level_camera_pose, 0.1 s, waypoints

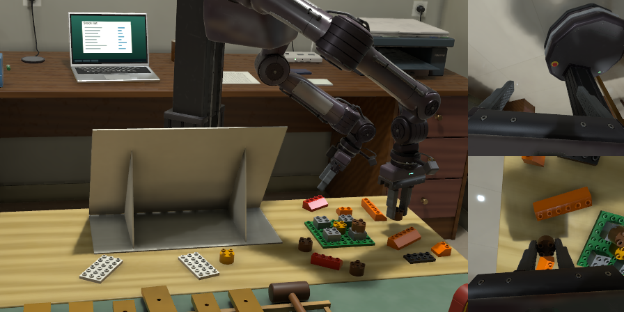R 437 686 1559, 0 100 -1, -84 0 -55, 30. L 335 829 2085, -50 87 -1, -17 -10 -98, 110. Base. Camera 1472, 2 34 94, 100 -6 0
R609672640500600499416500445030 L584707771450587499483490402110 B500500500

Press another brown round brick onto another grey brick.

R596661638500600500410500457000 L584707771450587500482490402110
